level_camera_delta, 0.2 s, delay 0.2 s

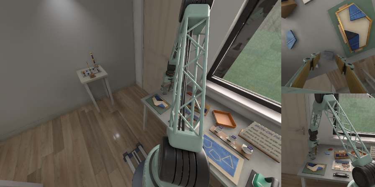R 303 745 851, 2 100 9, -100 3 -6, 71. Base. Camera 808, 0 68 73, 100 0 0

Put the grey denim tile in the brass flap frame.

R502535508489500502499 B500500500
